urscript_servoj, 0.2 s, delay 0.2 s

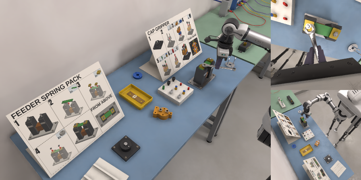R joints 92 105 -75 103 -72 101 -13, 613 -289 1017, 0 0 -100, 46 -89 0, 13. Torso joints 579. Base. Camera 305 697 1736, 48 -53 -69, -74 -67 0
servoj([1.6018, 1.8296, -1.3055, 1.7941, -1.2511, 1.7571, -0.2251])
rq_move(224)
set_torso([0.579])
set_base([0.000, 0.000, 0.0000])

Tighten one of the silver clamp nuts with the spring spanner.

servoj([1.5865, 1.8319, -1.3088, 1.7890, -1.2494, 1.7558, -0.2186])
rq_move(255)
set_base([0.000, 0.000, -0.0001])
